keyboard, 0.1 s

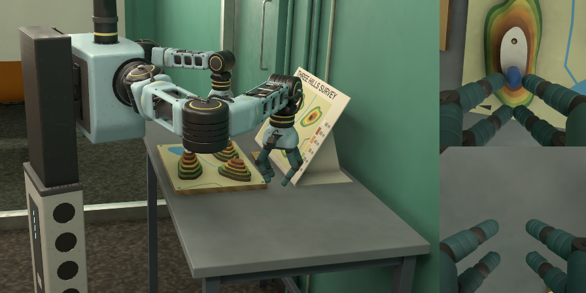R 158 560 1352, 0 100 0, -93 0 36, 25, tips 19 -21 131, 19 20 131, -19 22 130, -19 -21 131. L 16 604 1853, 0 100 0, -90 0 -44, 15, tips 18 16 130, 19 -15 131, -19 -7 131, -19 8 131. Base. Camera 1521, 1 34 94, 100 -3 0

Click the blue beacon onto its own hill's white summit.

R> f4 w21 e8 x11 thumb 0 1 0 index 0 -1 -1 middle 0 -1 0 ring 0 1 -1 L> a1 r11 w1 z14 thumb 0 2 0 index 0 -2 0 middle 0 -5 0 ring 0 5 0
